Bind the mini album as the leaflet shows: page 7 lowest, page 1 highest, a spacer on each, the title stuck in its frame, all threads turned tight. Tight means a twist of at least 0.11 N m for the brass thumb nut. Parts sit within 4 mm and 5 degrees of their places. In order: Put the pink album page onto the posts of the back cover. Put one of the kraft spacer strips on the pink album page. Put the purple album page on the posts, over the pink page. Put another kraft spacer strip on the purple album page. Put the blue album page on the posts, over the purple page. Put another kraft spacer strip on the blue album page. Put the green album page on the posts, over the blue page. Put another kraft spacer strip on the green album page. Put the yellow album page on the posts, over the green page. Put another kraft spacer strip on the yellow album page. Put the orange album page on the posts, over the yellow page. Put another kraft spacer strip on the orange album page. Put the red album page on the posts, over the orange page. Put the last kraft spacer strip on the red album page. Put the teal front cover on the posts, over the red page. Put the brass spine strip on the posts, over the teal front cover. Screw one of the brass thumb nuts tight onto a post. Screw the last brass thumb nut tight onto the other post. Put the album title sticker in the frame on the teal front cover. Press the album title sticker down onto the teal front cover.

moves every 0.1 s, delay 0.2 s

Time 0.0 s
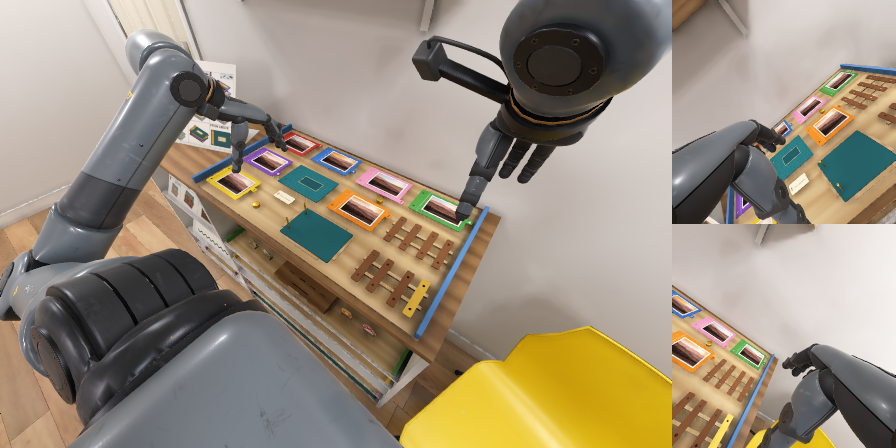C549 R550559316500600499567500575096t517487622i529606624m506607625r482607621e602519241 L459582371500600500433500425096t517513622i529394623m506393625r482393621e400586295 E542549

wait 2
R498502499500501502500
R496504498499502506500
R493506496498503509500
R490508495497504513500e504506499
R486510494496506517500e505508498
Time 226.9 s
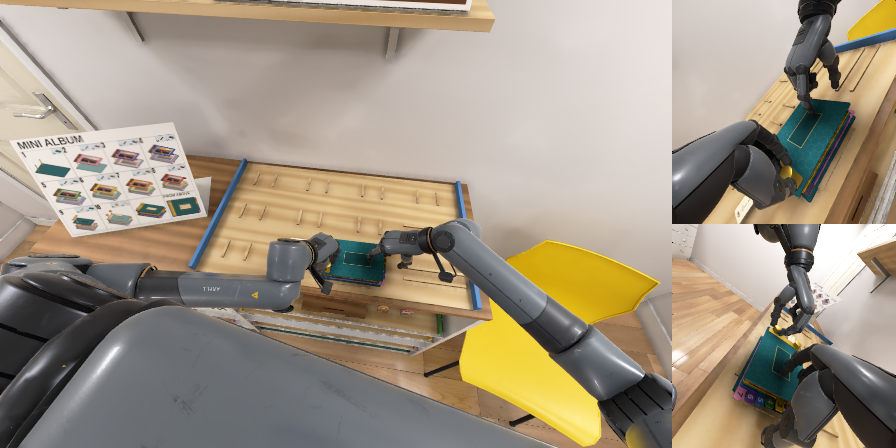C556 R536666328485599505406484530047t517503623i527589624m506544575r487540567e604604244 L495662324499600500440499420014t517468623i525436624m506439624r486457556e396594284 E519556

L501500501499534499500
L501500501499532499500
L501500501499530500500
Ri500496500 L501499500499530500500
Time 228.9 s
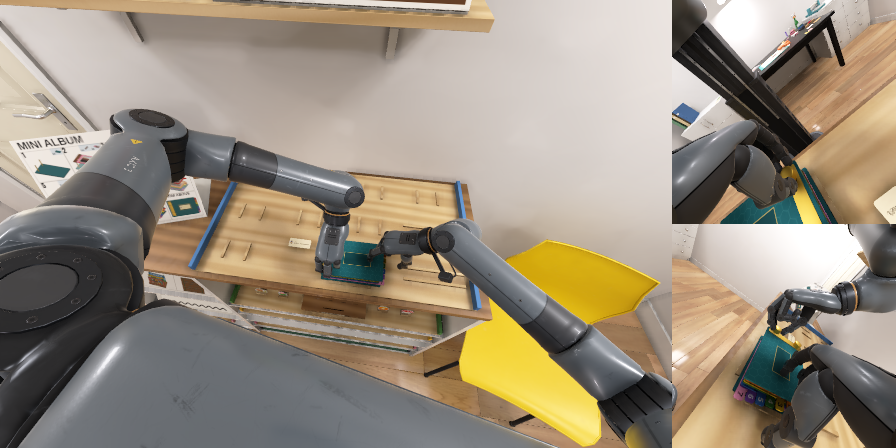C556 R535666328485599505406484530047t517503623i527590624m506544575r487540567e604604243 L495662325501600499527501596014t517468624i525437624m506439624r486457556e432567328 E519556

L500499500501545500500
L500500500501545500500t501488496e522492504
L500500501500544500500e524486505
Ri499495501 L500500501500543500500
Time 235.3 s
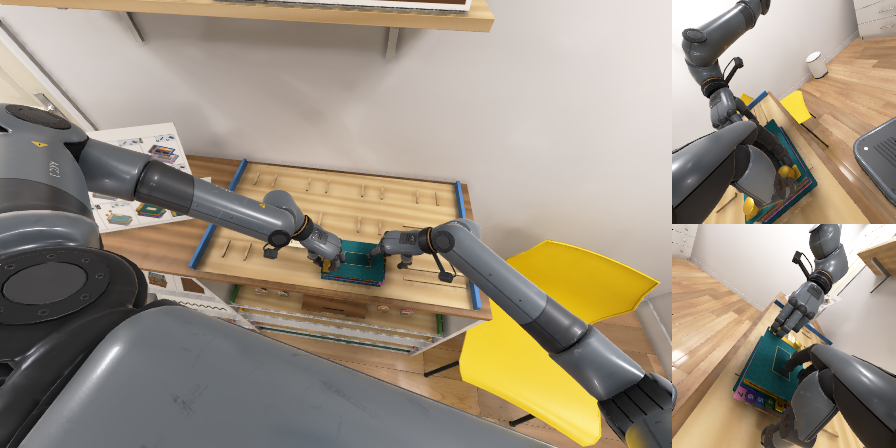C556 R536666329485599505406484530047t517503623i527590624m506544575r487540567e604604244 L494663325499600500404499527013t517468623i525438624m506438624r487458557e405557316 E519556

L502499501499540499500
L502499501499545500500m500506498
Ri500497501 L503498500499547500500e534512517
L503498500499547500500
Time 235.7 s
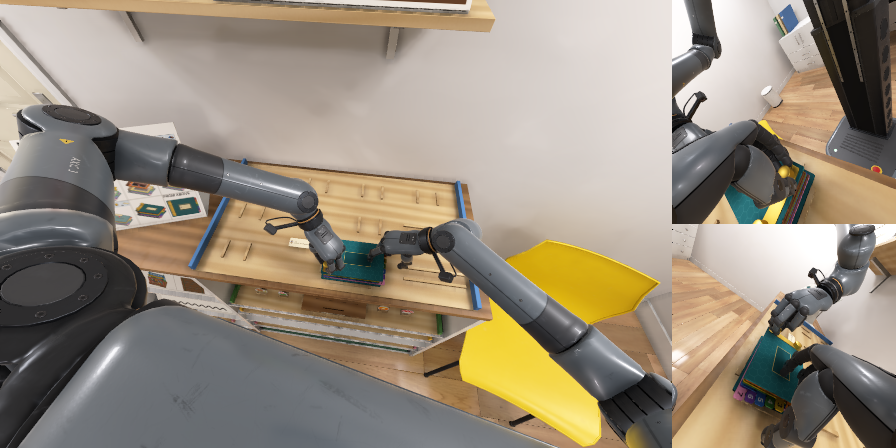C556 R536666328485599505406484530047t517503623i527589624m506544575r487540567e604604244 L494663325500600500432500573014t517467623i525438624m506437624r486457556e413561320 E519556

L502499500500547500500
L502499500500547500500e537504513
L502498499500548501500
L502498499500548501500
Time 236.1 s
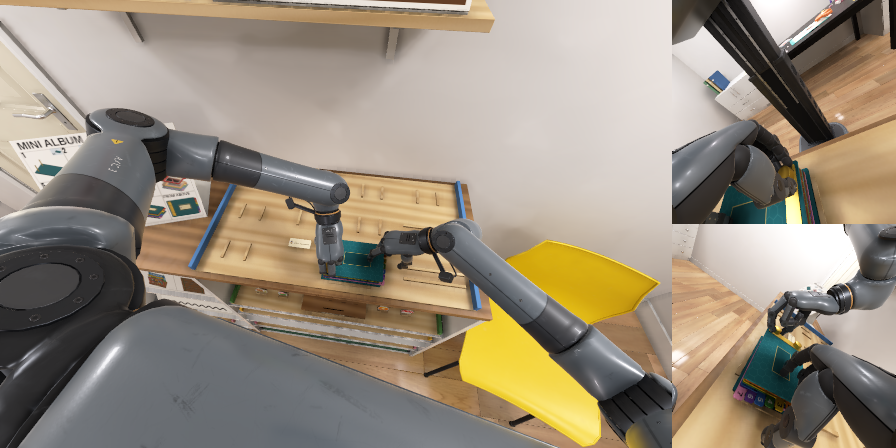C556 R536666328485599504406484530047t517503623i527589625m506544575r487540567e604604243 L494663325500600500494500600014t516468623i525438624m506437624r486457556e426565326 E519556

L502499499500547500500e531500507
L502499499500547500500
R501504499 L502499499500548501500
L501499499500548501500e522495503
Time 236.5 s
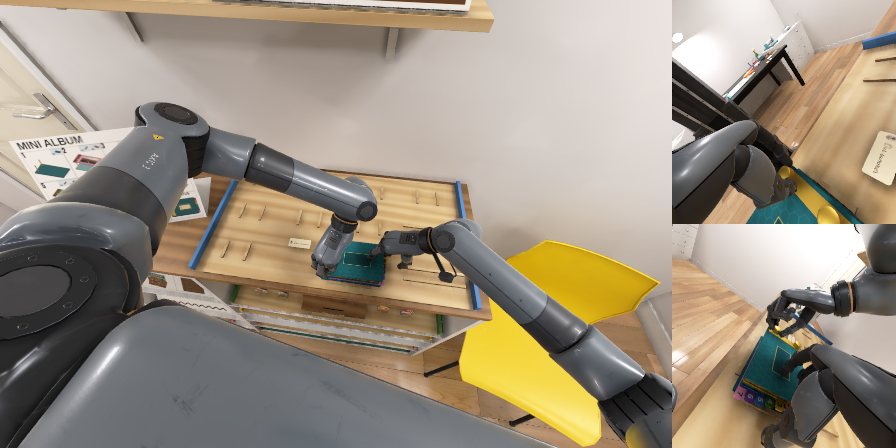C556 R536666328485599504406484530047t517503623i527590625m506544575r487540567e604604243 L495663325500600500560500580014t516468623i525438624m506438624r486457556e440566330 E519556

L501499499500547500500e522486504
L501499499500541500500
L500499499500524501500
hold
